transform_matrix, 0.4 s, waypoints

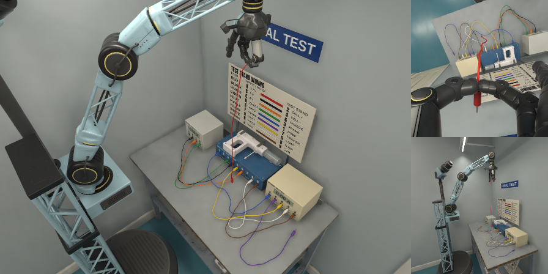R 629 -333 835, 0 0 -100, 35 94 0, 0, tips 0 -13 158, 30 95 176, 0 7 160, -30 96 176. Camera -34 -911 1326, 45 56 -69, 76 -65 -4
matrix: -0.937 0.350 -0.002 0.629 0.350 0.937 -0.004 -0.333 0.000 -0.004 -1.000 0.835; gripper: 0.000; thumb: 0.000 -0.013 0.158; index: 0.030 0.095 0.176; middle: 0.000 0.007 0.160; ring: -0.030 0.096 0.176

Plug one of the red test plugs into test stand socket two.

thumb: 0.000 -0.005 0.153; index: 0.030 0.096 0.176; middle: 0.000 -0.005 0.152
